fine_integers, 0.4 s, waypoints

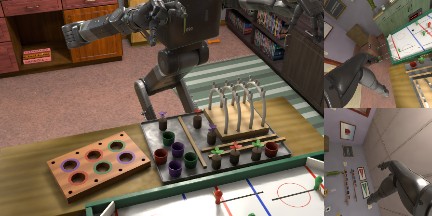R 541 -425 544, 97 -23 -7, 22 71 67, 96, tips 15 -12 123, 24 105 124, 6 106 125, -10 40 66, -21 39 60. L 599 80 426, 0 0 -100, -100 0 0, 96, tips 15 12 123, 21 -106 124, 4 -106 125, -13 -107 122, -28 -104 102. Base. Camera 1406 -931 979, -71 40 -58, 50 87 -2
54086,-42513,54416,7705,14692,3861,9600,1509,-1230,12299,2391,10538,12435,590,10631,12533,-963,3976,6630,-2107,3874,6001,59889,8038,42634,22215,-22194,-84,9600,1507,1199,12309,2108,-10565,12424,399,-10619,12530,-1252,-10689,12154,-2813,-10438,10221,0,0,0

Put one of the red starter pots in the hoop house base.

56303,-44960,44872,14762,17161,5007,9600,1492,-1200,12307,2312,10564,12424,594,10632,12533,-968,3985,6611,-2090,3872,5996,59894,8050,42626,22215,-22190,-86,9600,1507,1199,12309,2108,-10565,12424,399,-10619,12530,-1252,-10690,12154,-2813,-10438,10221,5,2,2
